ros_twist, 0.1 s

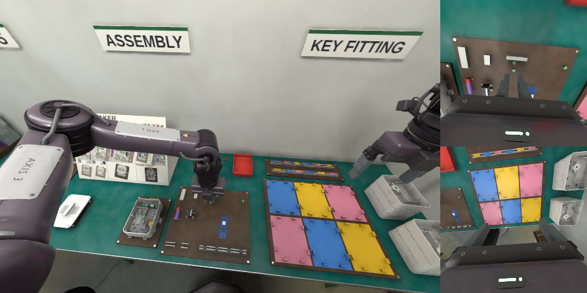R 413 -358 305, 0 0 -100, 0 -100 0, 110. L 436 79 50, 0 -1 -100, 1 -100 1, 18. Base. Camera 136 7 646, 70 8 -71, 11 -99 0

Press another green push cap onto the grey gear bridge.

right_twist: {linear: {x: 0.000, y: 0.000, z: 0.000}, angular: {x: 0.00, y: 0.00, z: 0.00}}
right_gripper: {position: 0.110}
left_twist: {linear: {x: 0.000, y: 0.000, z: 0.000}, angular: {x: 0.00, y: 0.00, z: 0.00}}
left_gripper: {position: 0.018}
cmd_vel: {linear: {x: 0.000, y: 0.000}, angular: {z: 0.00}}
